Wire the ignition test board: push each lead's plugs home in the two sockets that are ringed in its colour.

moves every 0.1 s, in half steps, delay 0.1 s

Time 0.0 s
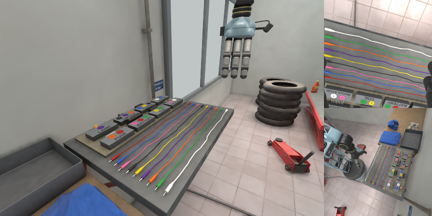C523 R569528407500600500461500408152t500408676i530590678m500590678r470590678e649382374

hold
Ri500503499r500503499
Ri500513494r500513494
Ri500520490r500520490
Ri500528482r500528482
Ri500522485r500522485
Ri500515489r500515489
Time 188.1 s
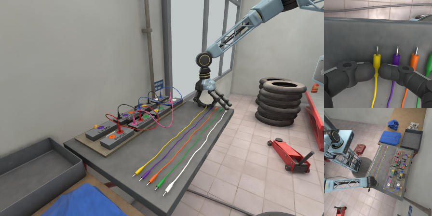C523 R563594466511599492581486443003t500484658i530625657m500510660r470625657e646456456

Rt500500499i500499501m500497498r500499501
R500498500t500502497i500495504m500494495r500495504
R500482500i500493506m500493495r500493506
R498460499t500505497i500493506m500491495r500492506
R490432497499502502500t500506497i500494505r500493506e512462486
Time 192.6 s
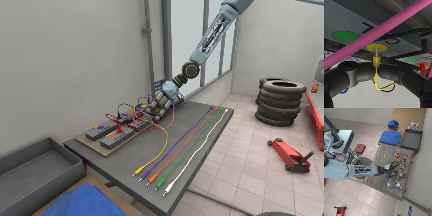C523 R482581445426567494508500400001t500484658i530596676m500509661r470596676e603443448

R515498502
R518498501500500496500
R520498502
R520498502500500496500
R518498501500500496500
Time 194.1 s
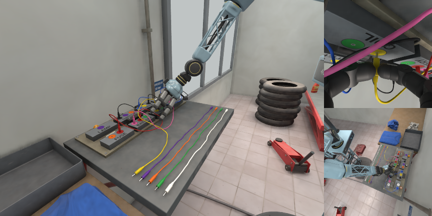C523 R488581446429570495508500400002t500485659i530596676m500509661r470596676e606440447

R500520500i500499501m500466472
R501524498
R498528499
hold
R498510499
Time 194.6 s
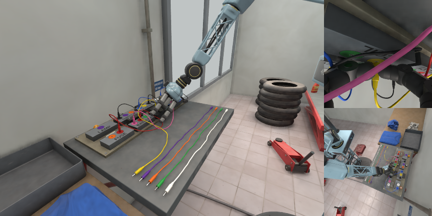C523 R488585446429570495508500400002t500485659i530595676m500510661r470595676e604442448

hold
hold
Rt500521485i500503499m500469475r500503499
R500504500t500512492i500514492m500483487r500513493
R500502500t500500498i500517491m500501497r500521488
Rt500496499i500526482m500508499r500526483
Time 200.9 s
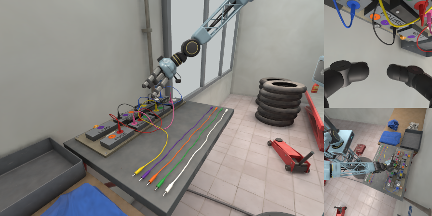C523 R476549442420560491511500401024t500476658i530622659m500523660r470624657e621435448

R488490392502470476500
R496510378504466468500
R497514374506464464500
R497518374508464465500
R496520374509466464500
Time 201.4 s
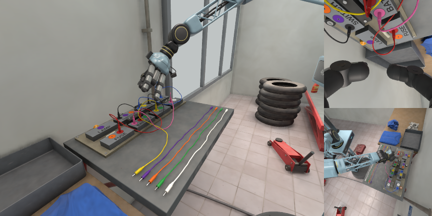C523 R474548413441577475537497407023t500476658i530622659m500523660r470624657e618443451

R496526374511466465500
R497526376513466466500
R498530377514468467500
R498530382516470468500e374490442
R497530383517472470500e377496437
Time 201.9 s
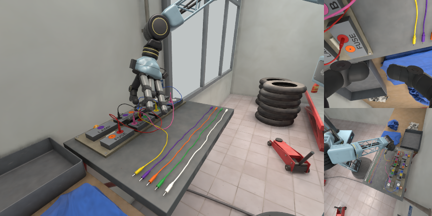C523 R474554381474592471561492421023t500476658i530622659m500523660r470624657e590439442

R499530389518472473500e381498430
R497536395518474476500e382504424
R496546397517476478500e382516420
R496560410516478479500e391530425
R498570426513482485500e407538433
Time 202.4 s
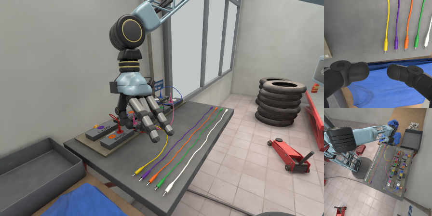C523 R474564354501598483575488435023t500476658i530622659m500523660r470624657e560440424

R499574444510488490500e425542446
R498576460508492493500e440544457
R496566470505494496500e452542466
R497552477504496498500e465534476
R500530488503498499500
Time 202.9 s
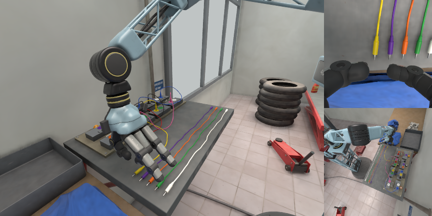C523 R473583342511599491580486442023t500476658i530622659m500523660r470624657e541451411

R501514494
hold
hold
R501500503i500503498
R507510511500504500500t500503500m500496500
R516520521500510500500t500505500m500495500
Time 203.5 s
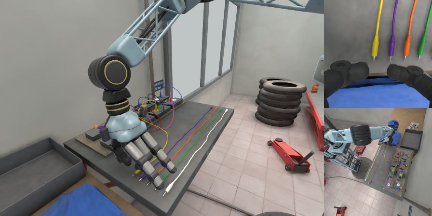C523 R473585341511599492580486442023t500476658i530623659m500523660r470624657e538453409

R520530525500512500500m500495500
R518534524500510500500t500504500m500495500
R511532513500506500500t500503500m500495500
R504524505t500503500m500495500
R500512500t500503500m500495500
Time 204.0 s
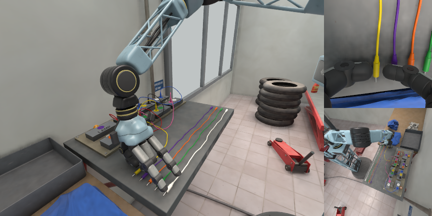C523 R477593346510599491575486436012t500481658i530625657m500516660r470624657e540455412

R500504500t500504500m500495500
Rt500504500m500495500
Rt500504500m500495500
Rt500500499m500499500
Rt500501499i500499501m500497498r500500501
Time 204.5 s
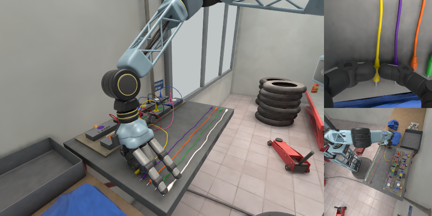C523 R477594346510599491575486436002t500485658i530625657m500510661r470624657e539456412

Rt500503498i500494505m500494496r500497503
Rt500504497i500493506m500492495r500493506
R500496500t500505496i500492506m500491494r500493506
R500480500500502500500t500509494i500492506m500485490r500492506
R500456504t500511493i500492506m500482488r500492506e515476506
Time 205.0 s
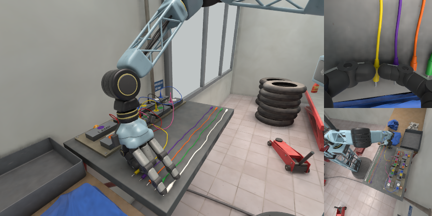C523 R477594346510599491575486436002t500484658i530618662m500510660r470619661e540456412

R499426513501508498500t500512493i500492505m500481488r500492506e526456508
R498404524504514498500i500492505r500492505e533440507
R494388536506524494500i500492505r500492505e539428504
R494386547507532492500i500492505r500492505e541426500
R492388560509540492500i500492505r500492505e542428499
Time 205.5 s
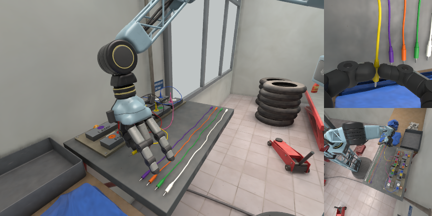C523 R476575350511599492568487428002t500484658i530607670m500510660r470608669e546443413

R491398569510546490500i500491504r500492505
R489420576510550487500
R489446581509554484500
R488472583507556483500
R488488583507556483500
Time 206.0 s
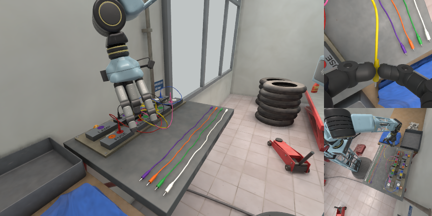C523 R474552368517598494532489406002t500484658i530595675m500510660r470598675e555429413

R488496583505554482500
R489498584505554482500e497526514
R490500582503554483500
R490500582500554484500
R489498584498554483500
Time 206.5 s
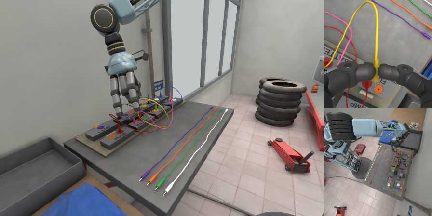C523 R472550389527595486482491402002t500484658i530595675m500510660r470598676e555433415

R490498582498554483500
R491498585495554484500
R492498583494554485500
R492500583492554486500
R492500583492554486500
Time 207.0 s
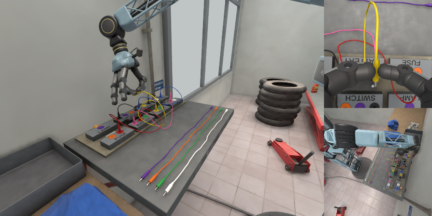C523 R469549410530590469437494422002t500484658i530595675m500510660r470598676e555442421

R492498583489554487500e510554535
R494498584488554489500e513554537
R494500584487554490500e517552535
R494500584487554490500e519550531
R493500581486554492500e522552533
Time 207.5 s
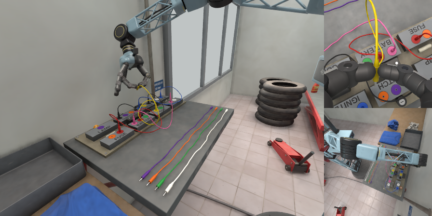C523 R467548431519583448408496461002t500484658i530595675m500510660r470598676e557455429

R493498581484554496500
R496500580485552498500
R496508576485552498500
R497530563487550499500
R498554552486546501500
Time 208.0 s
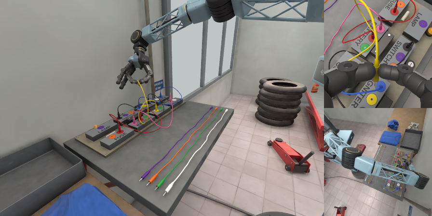C523 R465548451494575434400499508002t500484658i530595675m500510660r470598676e564467438

R500574532489536503500
R501584514492528502500
R502586501495520502500
R501582498496516502500
R501568498498512503500
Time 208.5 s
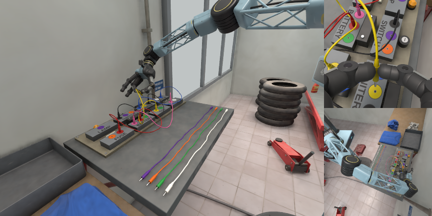C523 R464565459473568432407501537002t500484658i530595675m500510660r470598676e572478445

R503550499499510502500
R501528498
hold
hold
hold
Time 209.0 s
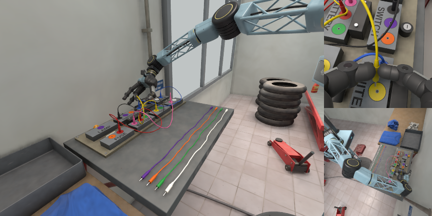C523 R464577459468567433410500543002t500484658i530595675m500510660r470598676e574484446

R502508505
R500514512
R500518509
R498514503
R500510500
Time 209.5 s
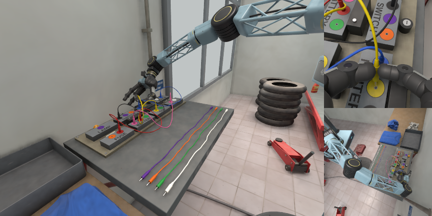C523 R464579460468567433410500543002t500484658i530595675m500510660r470598676e573486446

R501506503500502500500
R502504504
hold
R502502504
R503502506
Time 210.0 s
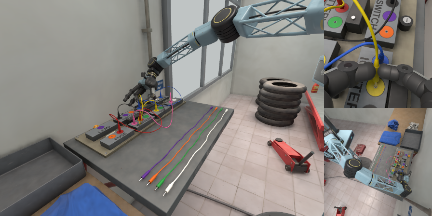C523 R464580461467567433410500544002t500485658i530595675m500510660r470598676e573487446

R506500510503500499500
R507500513
R508498514503500499500
R509496517504500498500
R510496519505500498500
